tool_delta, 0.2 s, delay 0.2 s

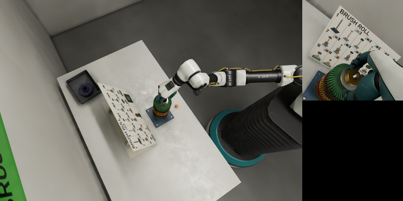R 100 871 352, 0 100 -1, -88 -1 -47, 49, tips 15 18 124, 25 79 125, 8 85 126, -10 40 66, -21 39 60. Base. Camera 1145, 2 93 37, 100 -2 0

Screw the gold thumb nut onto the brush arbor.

R495497500501500501486t500500500i499495500m497483497r500500500l500500500 B500500500
